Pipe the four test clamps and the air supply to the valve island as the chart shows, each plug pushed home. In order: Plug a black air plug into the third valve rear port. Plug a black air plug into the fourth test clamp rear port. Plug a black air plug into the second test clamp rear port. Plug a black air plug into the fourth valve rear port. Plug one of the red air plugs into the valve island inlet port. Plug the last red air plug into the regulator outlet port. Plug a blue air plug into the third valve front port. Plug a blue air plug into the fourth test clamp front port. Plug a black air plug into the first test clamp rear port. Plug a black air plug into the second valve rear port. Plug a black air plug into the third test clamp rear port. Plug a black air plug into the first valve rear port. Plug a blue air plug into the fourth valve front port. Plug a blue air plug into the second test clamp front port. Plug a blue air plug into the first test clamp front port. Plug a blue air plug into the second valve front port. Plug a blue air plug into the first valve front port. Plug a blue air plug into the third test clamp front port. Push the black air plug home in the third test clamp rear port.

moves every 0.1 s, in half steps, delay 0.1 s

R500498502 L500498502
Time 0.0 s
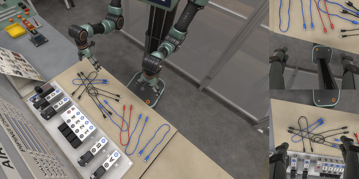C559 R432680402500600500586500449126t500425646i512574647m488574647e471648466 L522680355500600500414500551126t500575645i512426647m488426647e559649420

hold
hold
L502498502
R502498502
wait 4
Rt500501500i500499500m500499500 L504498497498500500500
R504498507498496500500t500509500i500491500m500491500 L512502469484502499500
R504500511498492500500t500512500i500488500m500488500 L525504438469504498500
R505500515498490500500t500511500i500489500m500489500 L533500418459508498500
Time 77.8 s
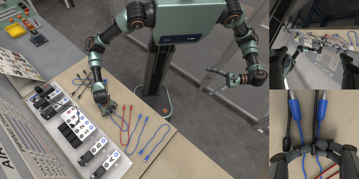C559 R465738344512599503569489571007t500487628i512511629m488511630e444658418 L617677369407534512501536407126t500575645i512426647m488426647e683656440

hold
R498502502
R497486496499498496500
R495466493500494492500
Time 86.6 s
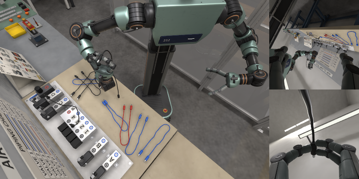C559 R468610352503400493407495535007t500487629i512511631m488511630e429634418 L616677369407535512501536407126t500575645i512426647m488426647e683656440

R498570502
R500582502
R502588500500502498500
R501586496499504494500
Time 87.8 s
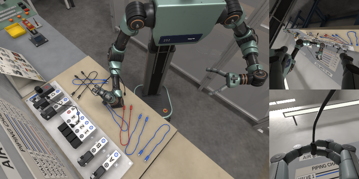C559 R459652333467408482424515563007t500487629i512511631m488510630e473679420 L616677369407535512501536407126t500575645i512426647m488426647e683656440

R462560430537516468500
R464558430538512466500
R468560429540508464500
R470562429542504463500
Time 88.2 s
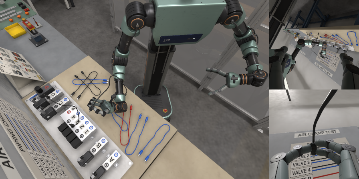C559 R451665318445425464435512575007t500487629i512511631m488510630e479682414 L616677369407535512501536407126t500575645i512426647m488426647e683656440

R474564428542498465500
R478566431542492467500
R485570432545486469500
R489572433543482471500
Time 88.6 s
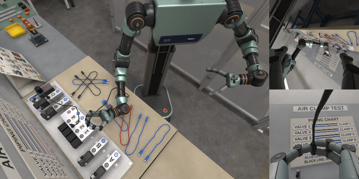C559 R445680302431455444435505576007t500487629i512511631m488510630e483682410 L616677369407534512501536407126t500575645i512426647m488426647e684656440

R494574436542480473500
R498576439542478475500
R501578441540476478500
R503576444535476481500
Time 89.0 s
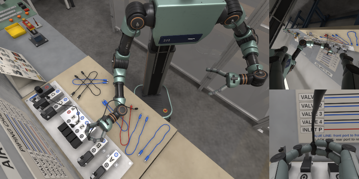C559 R445697287435487425425496566007t500487629i512511631m488510630e481682408 L616677369407535512501536407126t500575645i512426647m488426647e684656440

R503566453529480482500
R503554465522484486500
R502530479513490491500
hold
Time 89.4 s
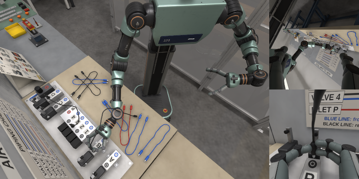C559 R446711278445508417416493554007t500487629i512511631m488510630e479680402 L616677369407535512501536407126t500575645i512426647m488426647e684656440

R498498502502500498500
hold
hold
hold
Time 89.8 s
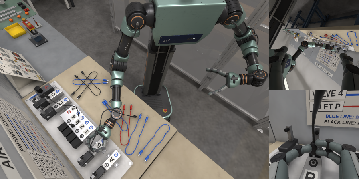C559 R446712277446510417416494554007t500487629i512511631m488511630e479680402 L616677369407535512501536407126t500575645i512426647m488426647e684656440

hold
R500498500
hold
R498498500
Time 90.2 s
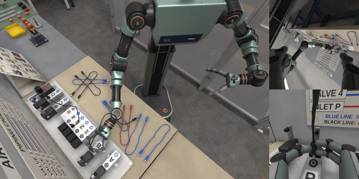C559 R446712277446510417416494554007t500487629i512511631m488511630e479680401 L616677369407535512501536407126t500575645i512426647m488426647e684656440

hold
hold
hold
R500500502
R501504504496500501500
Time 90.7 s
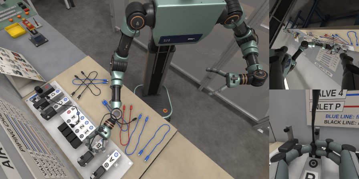C559 R446712277446510417416494554007t500487629i512511631m488511630e479680401 L616677369407535512501536407126t500575645i512426647m488426647e684656440

R501508506492500502500
R501508506492500502500
R501508504494498501500
R500508502
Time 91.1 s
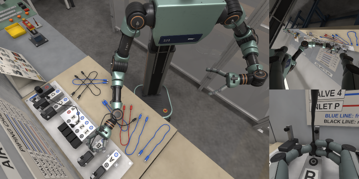C559 R446713278446506416416495554007t500487629i512511631m488511630e480680401 L616677369407535512501536407126t500575645i512426647m488426647e684656440

R500510502
R500508502
R500510502
R500510502
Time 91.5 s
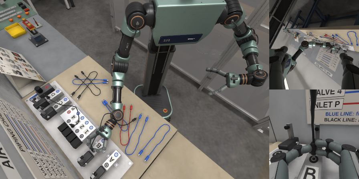C559 R446715278446505416416495553007t500487629i512511631m488511630e481681400 L616677369407535512501536407126t500575645i512426647m488426647e684656440

R500510500
R498510502
R498512502
R498514502
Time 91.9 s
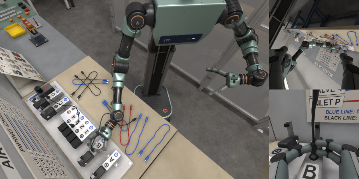C559 R446717278446505416416495553007t500487629i512511631m488511630e482681399 L617677369407534512501536407126t500575645i512426647m488426647e684656440

R498518502
R501516504
R501518506
R502522508
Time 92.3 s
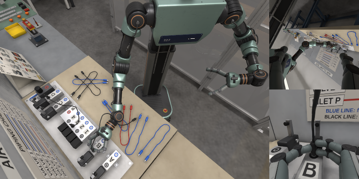C559 R446718278446504416416495553007t500487629i512510631m488511631e482681398 L617677369407534512501536407126t500575645i512426647m488426647e683656440

R502526508
R502530510
R504528511
R504532511
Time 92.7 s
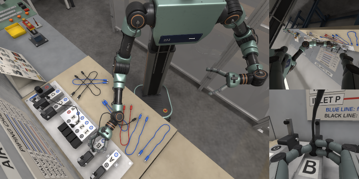C559 R447720278446504416416495553007t500487630i512511631m488511631e483681397 L617677369407534512501536407126t500575645i512426647m488426647e683656440

R505536513
R507540515
R497504496
R496502499
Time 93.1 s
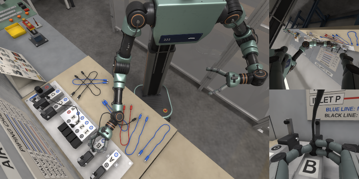C559 R447720278446504416416495553007t500487630i512511631m488511631e483680396 L617677370407534512501536407126t500575645i512426647m488426647e683656440

hold
hold
hold
hold
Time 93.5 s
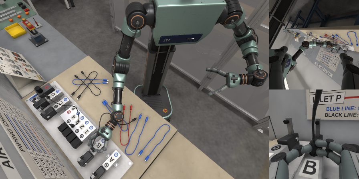C559 R447720278447506416415495553007t500487630i512511631m488511631e482681398 L617677369407534512501536407126t500575645i512426647m488426647e683656440

R498500500500500500500
hold
hold
hold
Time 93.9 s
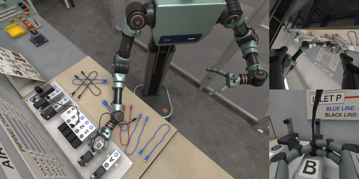C559 R447720278447506416415495553007t500487630i512511631m488511631e482681398 L617677369407534512501536407126t500575645i512426647m488426647e683656440

hold
Rt500510494i500492496m500491496
Rt500501500i500499500m500499500
Rt500498500i500501500m500501500
Rt500497500i500503500m500503500
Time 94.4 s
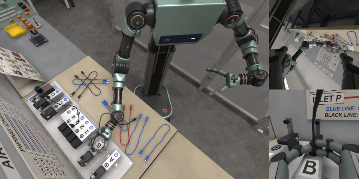C559 R447720278447506416415495553007t500487630i512511631m488511631e482681398 L617677369407534512501536407126t500575645i512426647m488426647e683656440

Rt500496500i500504500m500504500
Rt500492500i500508500m500509500
Rt500494500i500508499m500509500
Ri500505499m500508499
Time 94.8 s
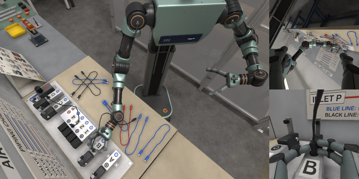C559 R447720277447506416415495553016t500482630i512516632m488515631e482681398 L617677369407534512501536407126t500575645i512426647m488426647e683656440

Rm500506499
hold
Rt500501500m500502500
Rt500501500m500500501
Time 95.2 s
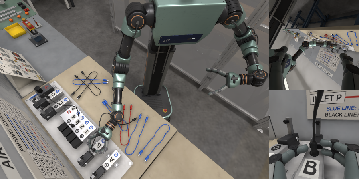C559 R447720277447506416415495553027t500478630i512520631m488523630e482681398 L616677369407534512501536407126t500575645i512426647m488426647e684656440

Rm500499500
Rm500498500
Rm500497500
R502500508m500497500
R508500519498502500500m500497500
R514496530
R519490537498500500500m500498500
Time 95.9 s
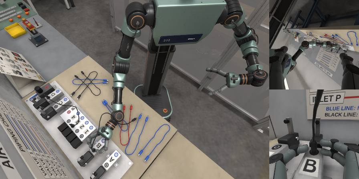C559 R447720279446506416416495554025t500479630i512520631m488521631e483681399 L616677369407534512501536407126t500575645i512426647m488426647e684656440

R522480539492500489500
R521468537480500471500
R519464533466500452500m500501500
R518466531454500434500m500501500
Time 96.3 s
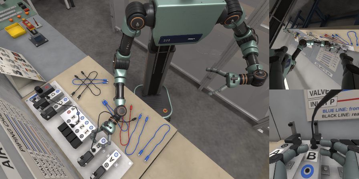C559 R452716286446506416416506554024t500479630i512521631m488519630e482682409 L616677369407534513501536407126t500575645i512426647m488426647e684656440

R518474531448500421500
R516482531445500415500
R522488539450500424500
R530494547468500451500
